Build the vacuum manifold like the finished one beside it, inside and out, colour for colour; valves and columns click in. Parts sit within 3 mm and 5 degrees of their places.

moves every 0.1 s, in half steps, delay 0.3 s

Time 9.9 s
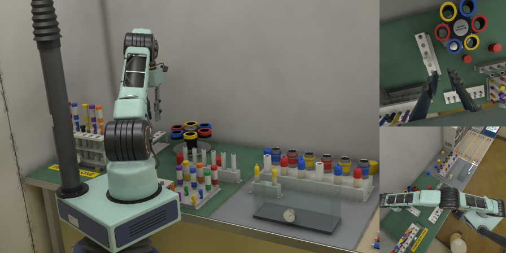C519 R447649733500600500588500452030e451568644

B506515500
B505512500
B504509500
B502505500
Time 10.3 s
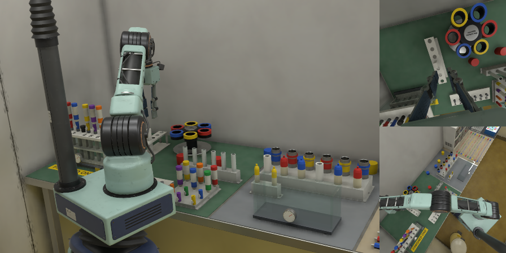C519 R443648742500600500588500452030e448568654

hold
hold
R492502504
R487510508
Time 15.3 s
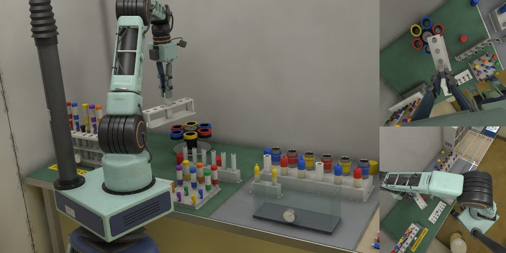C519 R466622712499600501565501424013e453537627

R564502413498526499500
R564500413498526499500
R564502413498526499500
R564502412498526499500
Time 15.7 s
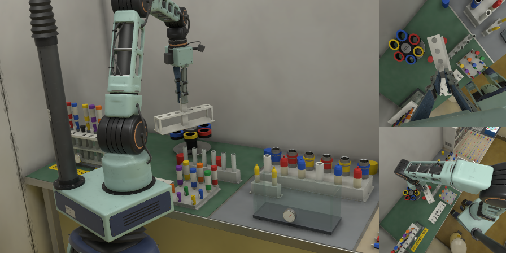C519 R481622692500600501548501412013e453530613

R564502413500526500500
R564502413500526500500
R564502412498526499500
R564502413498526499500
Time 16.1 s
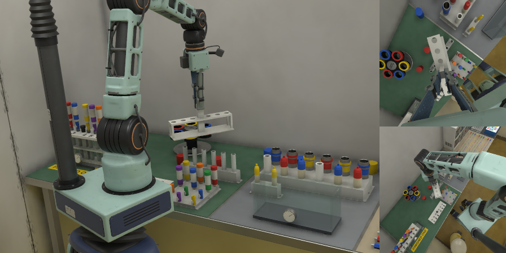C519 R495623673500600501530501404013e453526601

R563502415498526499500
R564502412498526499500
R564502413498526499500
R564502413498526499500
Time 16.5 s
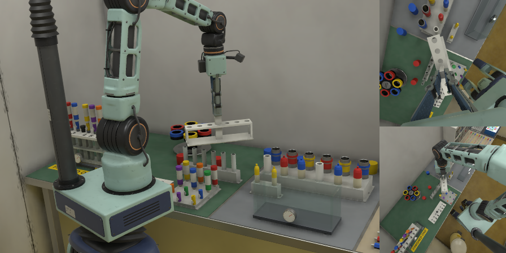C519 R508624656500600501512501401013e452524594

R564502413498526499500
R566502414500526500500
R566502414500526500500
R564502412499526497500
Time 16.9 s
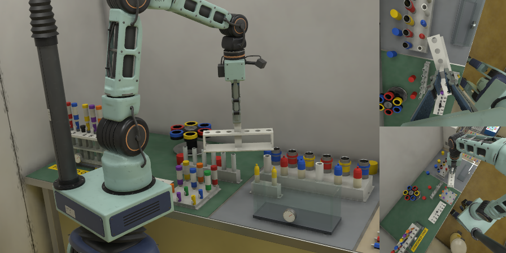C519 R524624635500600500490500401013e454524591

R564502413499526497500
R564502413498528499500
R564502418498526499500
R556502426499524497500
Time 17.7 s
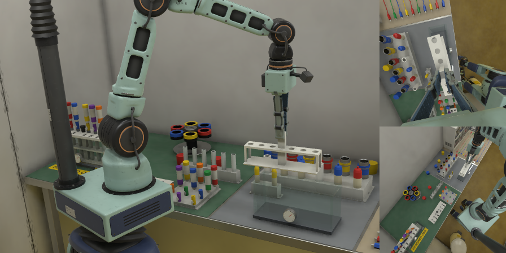C519 R552626598500600500452500412013e468528592

R504532493
R501520498
R500508500
hold
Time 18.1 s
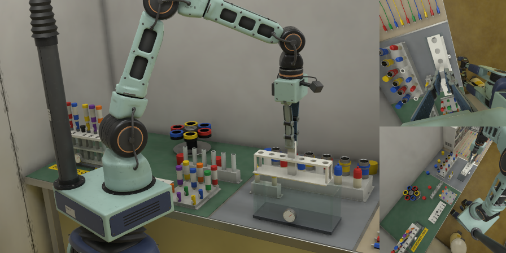C519 R557631592500600500447500415013e474530593

hold
R506502502
R511504504
R512512502499500497500
R510518501
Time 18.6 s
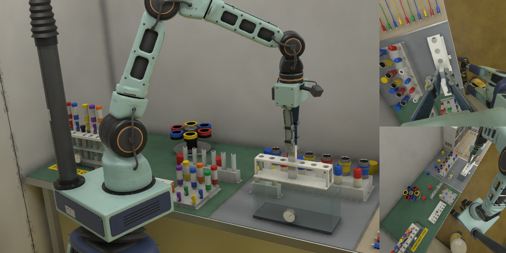C519 R557633592500600500447500415013e475530593

R504526501
R502532501
R500546500
R499558502
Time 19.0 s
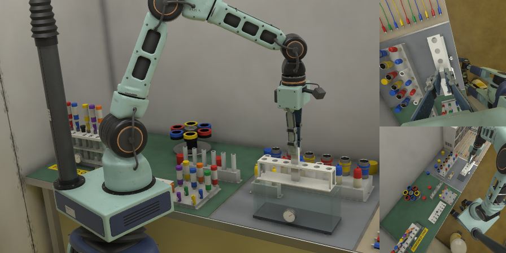C519 R560636592501600499447500415013e478532594

R499568502
R500572500
R500566500
R499554497
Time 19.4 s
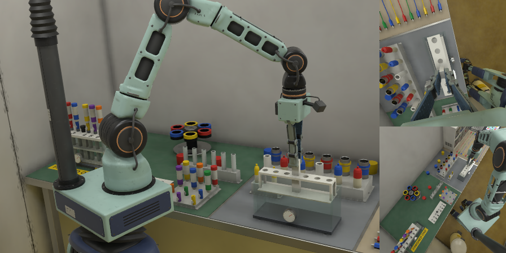C519 R560646593501600499447500415013e482534596

R500538500
R499522502
R500508500
hold
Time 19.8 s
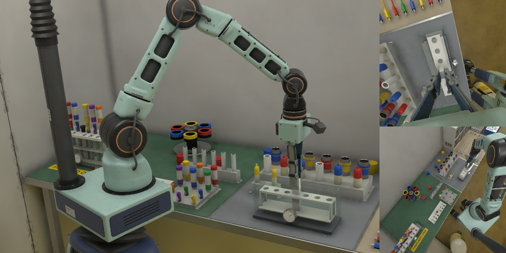C519 R560661592501600499447500415013e488538598

hold
R498504499500500500513
hold
hold
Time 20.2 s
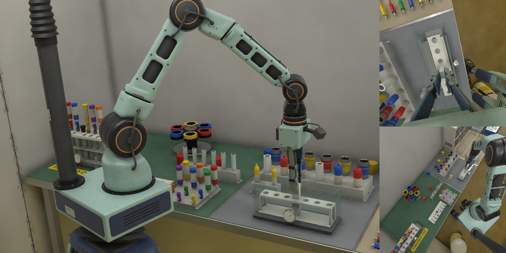C519 R560663593501600500447500415013e490539598

hold
hold
hold
hold
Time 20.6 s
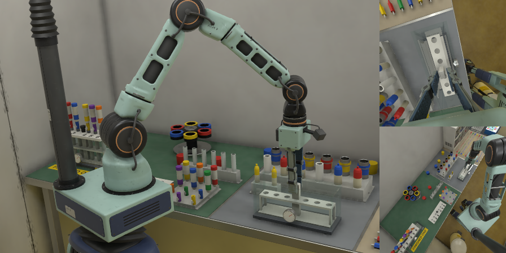C519 R560664593501600500447500415026e490539598

hold
R500494500
R500484500
R500468500
R500456500
R500450500
R500452500
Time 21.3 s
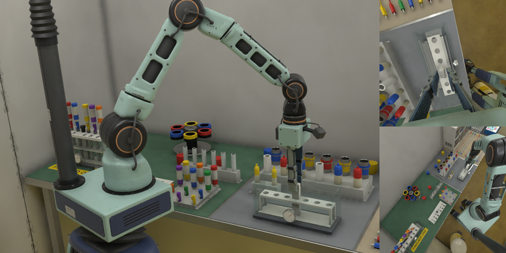C519 R560662593501600500447500415026e489539598

R500464500
R500480500
R502490501
hold
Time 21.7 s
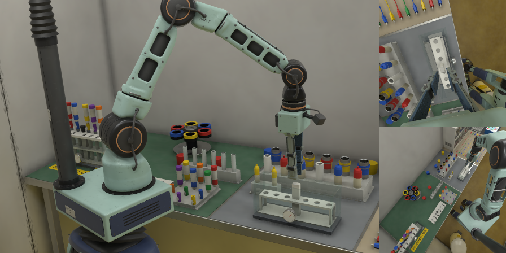C519 R560652593501600500447500415026e484535597

hold
hold
B497498500
B487492500
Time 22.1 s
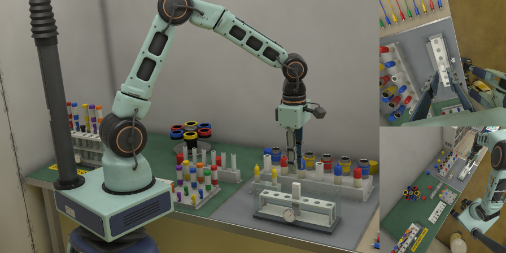C519 R560649593501600500447500415026e483534596

R499500497 B473484500
B462476500
B457472500
B458473500
B464477500
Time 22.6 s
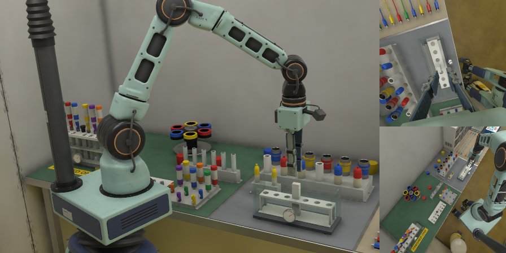C519 R558649587501600499447500415026e481535590

B474484500
B488493500
hold
hold
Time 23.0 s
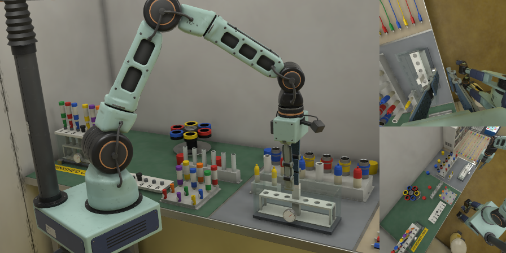C519 R552649565501600500447500415026e475534569

hold
hold
hold
hold
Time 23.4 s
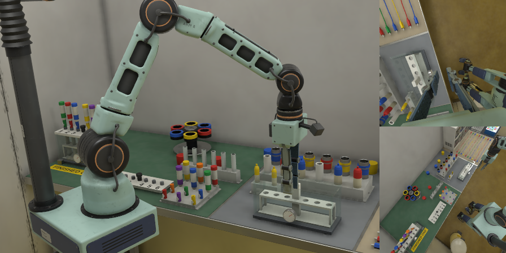C519 R551649562501600500447500415026e474534566

R497500510500500500506
R493500523
R486502544
R480502563
R473502582
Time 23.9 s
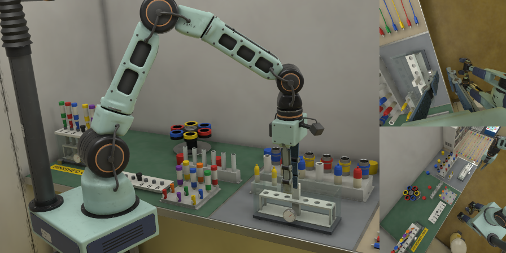C519 R551649563501600500447500415026e474534566

R471502596
R469502601
R469502603
R469502603
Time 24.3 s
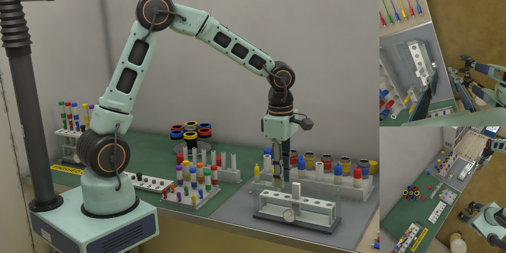C519 R546649576501600500447500415032e471534570

R469504603
R469504603502498501500
R469502601
R469502603
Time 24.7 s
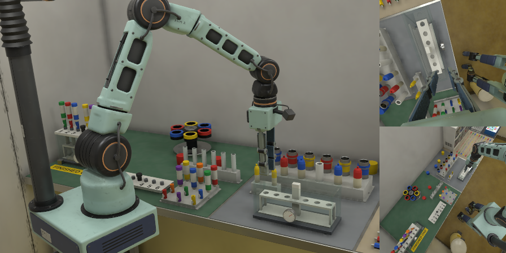C519 R539650599501600499447500415032e467534577

R467502603
R469504603500500500500
R469502603
R468504605
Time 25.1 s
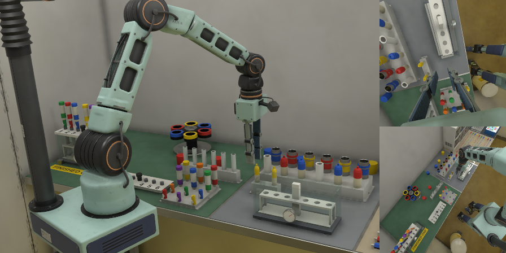C519 R532650622501600500448500415032e465536585

R469504601
R472504592
R473506582502498501500
R481518559
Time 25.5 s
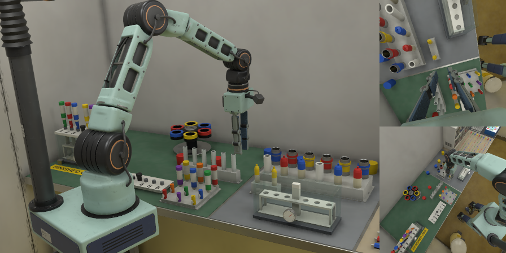C519 R524651645500600499448500415032e463541595

R490530537
R496536520
R498536508
R500524500
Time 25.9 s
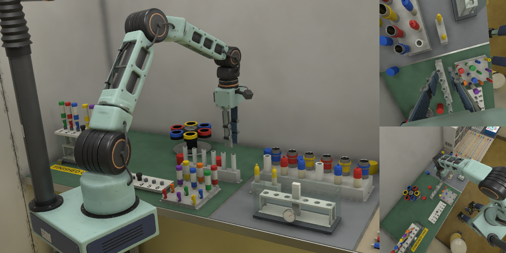C519 R518653662500600499448500414032e463547604

hold
hold
R500500500
hold
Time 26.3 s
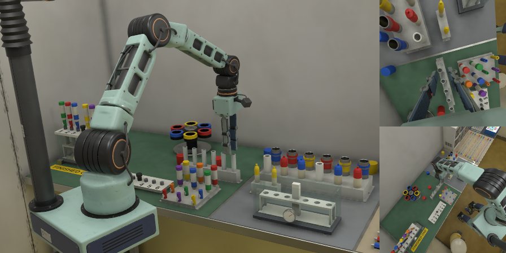C519 R517660665500600500448500414032e464551607

hold
R503504503
R507508504500502500500
R507518504
R507524504
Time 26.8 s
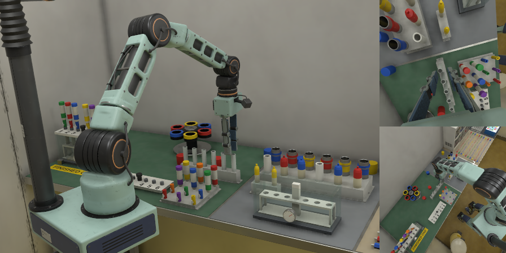C519 R517661665500600500448500414032e464551607

R503526503
R501522503
R500514500
R500506500
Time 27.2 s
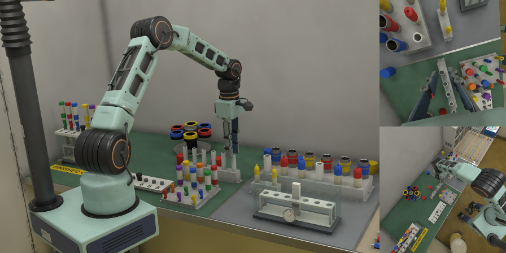C519 R519663666500600500448500415032e465553609

hold
R498500499500500500481
hold
R500500500
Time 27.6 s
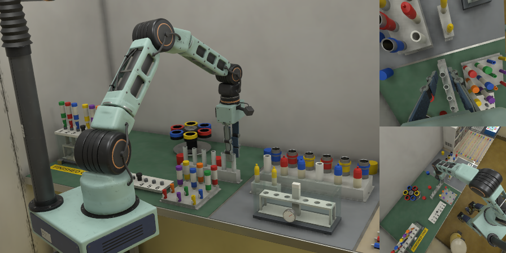C519 R519667666500600500448500415032e466554610

hold
hold
hold
R500490500500500500497
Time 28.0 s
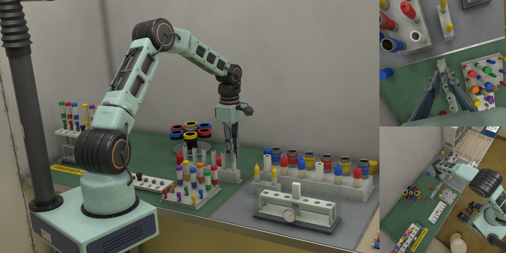C519 R519667666500600500448500415015e466554610

R500478500
R500458500
R500438500
R501418498
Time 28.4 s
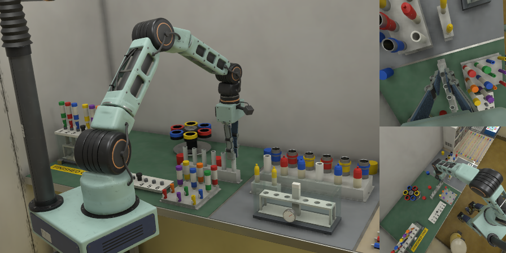C519 R519666666500600500448500415015e466554610

R504406495
R511404485
R520412471
R532428454
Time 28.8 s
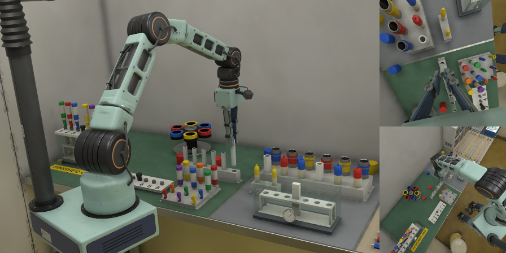C519 R519651666500600500448500415015e464549606

R543448440
R551468426
R556484417
R557494413
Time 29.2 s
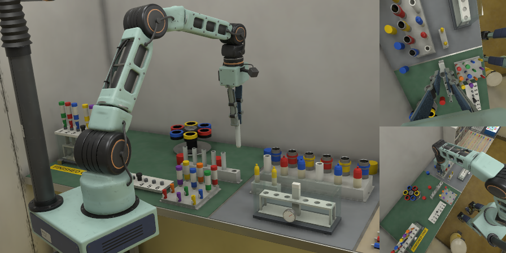C519 R523634660500600500448501415015e463543599

R559498414
R559500414
R557500415
R559498414
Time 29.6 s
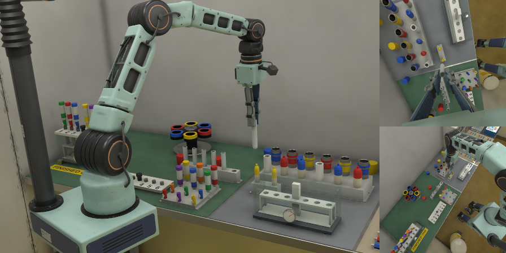C519 R537630640500600500448500415015e466540591

R559498414
R559500414498502499500
R559500414
R559500416
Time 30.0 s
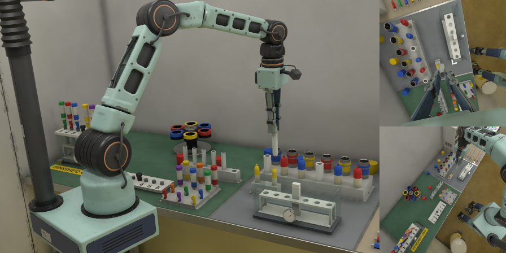C519 R549629623500600500448500415015e472540585

R559500414500500500500
R557498413
R557500415
R551502426
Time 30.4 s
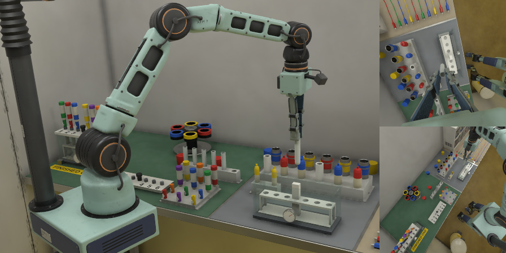C519 R564629602500600500447500415015e480542580

R545506439
R531518455
R519534473
R508552488
